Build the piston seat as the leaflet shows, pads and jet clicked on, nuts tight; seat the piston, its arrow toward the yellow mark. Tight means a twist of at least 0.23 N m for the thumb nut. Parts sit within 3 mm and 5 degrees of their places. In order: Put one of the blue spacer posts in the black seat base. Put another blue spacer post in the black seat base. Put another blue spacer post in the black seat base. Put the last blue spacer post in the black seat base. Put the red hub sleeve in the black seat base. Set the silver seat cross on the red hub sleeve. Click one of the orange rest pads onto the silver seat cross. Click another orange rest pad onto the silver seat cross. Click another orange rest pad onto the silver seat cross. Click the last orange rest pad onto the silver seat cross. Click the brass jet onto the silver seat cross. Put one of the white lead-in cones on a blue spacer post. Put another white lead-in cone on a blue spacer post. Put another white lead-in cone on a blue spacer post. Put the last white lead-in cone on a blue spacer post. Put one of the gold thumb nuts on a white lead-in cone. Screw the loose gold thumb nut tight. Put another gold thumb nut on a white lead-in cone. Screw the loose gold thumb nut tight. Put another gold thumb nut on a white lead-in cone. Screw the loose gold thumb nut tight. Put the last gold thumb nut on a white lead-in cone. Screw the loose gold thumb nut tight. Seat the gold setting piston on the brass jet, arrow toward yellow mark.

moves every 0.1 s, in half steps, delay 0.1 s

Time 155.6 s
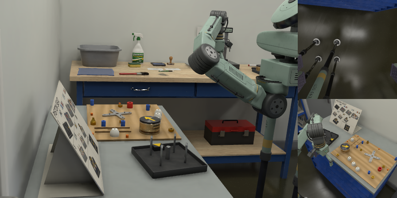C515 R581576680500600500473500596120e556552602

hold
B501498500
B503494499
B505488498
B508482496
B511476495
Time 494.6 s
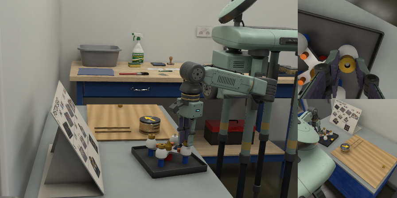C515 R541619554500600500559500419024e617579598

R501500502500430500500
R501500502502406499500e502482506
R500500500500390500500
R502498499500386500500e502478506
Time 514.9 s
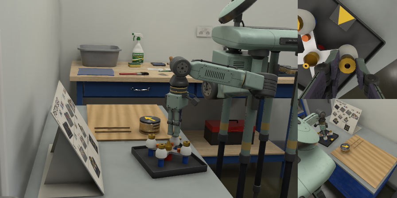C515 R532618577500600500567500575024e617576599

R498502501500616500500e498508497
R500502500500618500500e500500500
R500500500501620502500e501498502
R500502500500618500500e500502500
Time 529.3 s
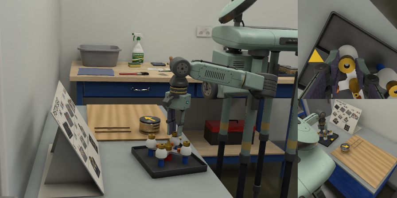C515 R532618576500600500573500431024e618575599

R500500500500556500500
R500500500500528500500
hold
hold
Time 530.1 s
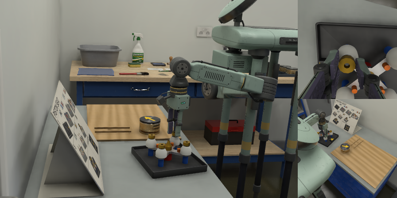C515 R532619576500600500550500414030e617576598

R500498500500392500500e504472509
R500500500500386500500e503468510
R500500500500388500500e504468512
R500500500500386500500e503464515
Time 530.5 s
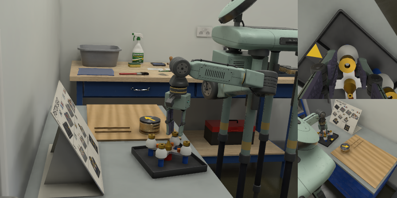C515 R532618576500600500593500462031e618572600

R501500502500388500500
R501500502500386500500e502492503
R498498501500388500500
R497500500500388500500
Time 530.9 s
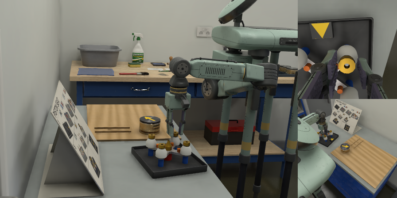C515 R532618577500600500587500549031e618567602

R500500500500386500500e500500500
R500500500500386500500
R500500500500388500500e500508497
R500500500500388500500
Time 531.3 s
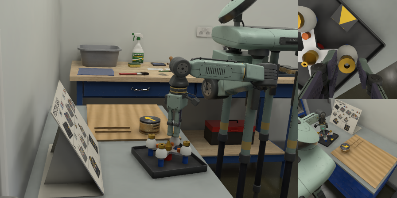C515 R532618577500600500525500597031e618566602

R500500500500388500500e500502500
R500500500500388500500e500502500
R498500501500388500500
R499500498500388500500e500506497
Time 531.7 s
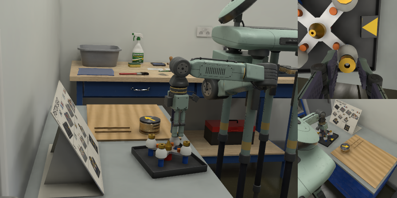C515 R532618577500600500457500591031e618566602

R500500500500386500500
R500500500500390500500e499502498
R500500500500386500500e498498501
R499500498500386500500
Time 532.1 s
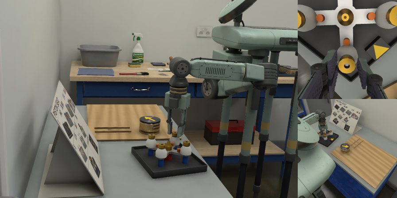C515 R532618577500600500403500524031e618566602

R499500498500386500500e499504498
R500498500500388500500
R500500500500388500500e502510496
R502500499500390500500
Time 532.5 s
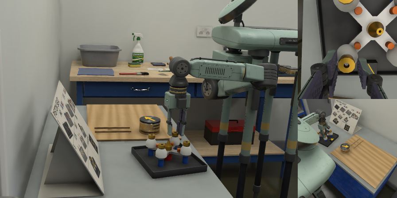C515 R532618577500600500411500455031e618566602

R500502500500388500500
R502500499500390500500e501498502
R500500500500414500500
R500500500500446500487
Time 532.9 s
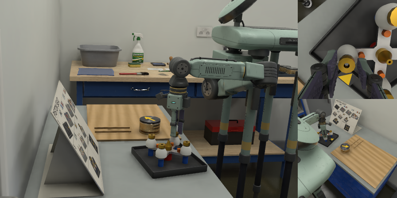C515 R532618576500600500468500405031e618565602

R500500500500488500500
R501500502500526500500
R500500500500568500500
R500500500500596500500
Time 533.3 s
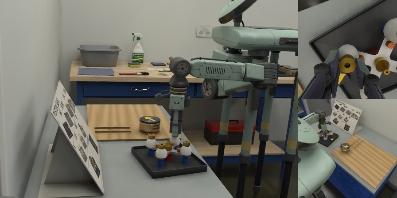C515 R532618577500600500482500402024e618566602

R500500500500612500500e498534487
R499500498500612500500
R499500498500612500500e497530490
R499500498500610500500e496528491
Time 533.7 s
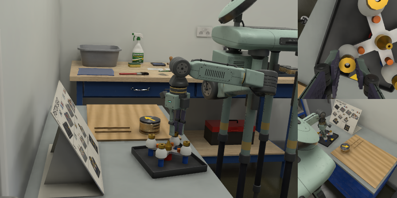C515 R532618577500600500416500446024e618575599

R499500498500612500500e500498500
R499500498500612500500e501494502
R499500498500612500500e499506498
R499500498500614500500e501498502
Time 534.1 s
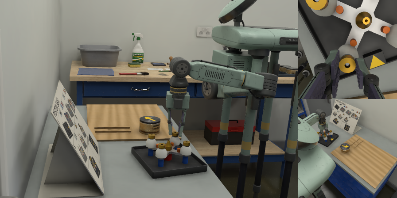C515 R532618577500600500402500521024e617576598

R499500498501614502500e501496502
R497500500501612502500e502504499
R498500501501612502500e501496502
R498500501500614500500e501496502
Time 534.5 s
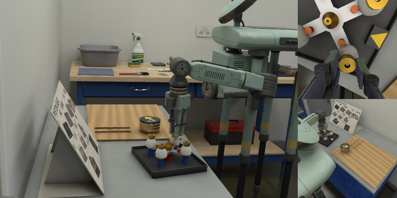C515 R532618577500600500439500579024e617576598

R498500501500612500500e500510497
R498500501501614502500e501496502
R498500501501612502500e501496502
R498500501501612502500e502506499
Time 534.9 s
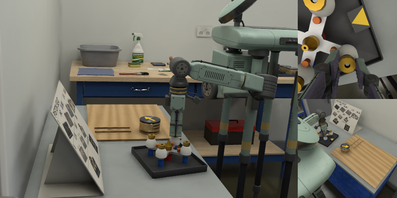C515 R532619577500600500523500597024e618575599

R498500501500614500500e500500500
R500500500500614500500e500500500
R500500500500610500500e500510497
R500500500501612502500e504496502
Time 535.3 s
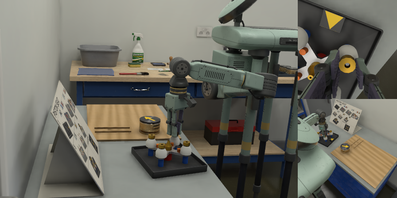C515 R532619576501600500586500550024e617576598

R500500500501612502500e501496502
R500500500500612500500e499506498
R500500500500610500500e501498502
R500500500500612500500e504496502
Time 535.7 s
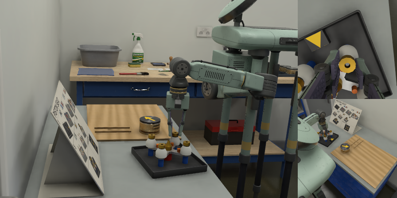C515 R532619576500600500597500474024e617576599

R500500500500612500500e500508497
R500500500500610500500
R500500500500588500500e498522494
R500500500500556500500
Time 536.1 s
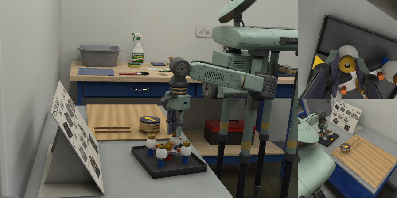C515 R532619577500600500558500419024e617578598

R500500500501530502500
hold
hold
hold
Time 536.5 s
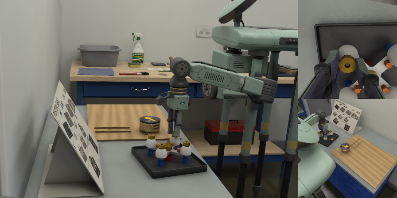C515 R532619577500600500535500406024e617580597

R502500499500482500514
R502500499500462500507e504484505
R500500500500430500500
R500500500502406499500e503474508
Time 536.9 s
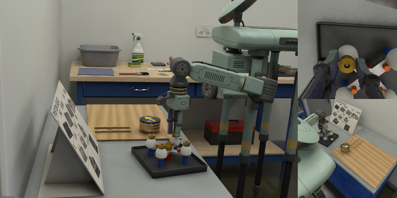C515 R532619576500600500551500414031e617577598

R500500500500392500500
R500500500500390500500e505470511
R501500502500386500500
R501500502500386500500e504468512
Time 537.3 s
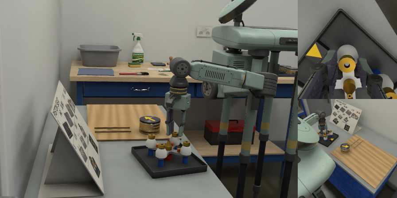C515 R532619577500600500596500472031e618572600

R500500500500386500500e502464513
R500500500500386500500
R500498500500388500500e500492503
R498500501500390500500
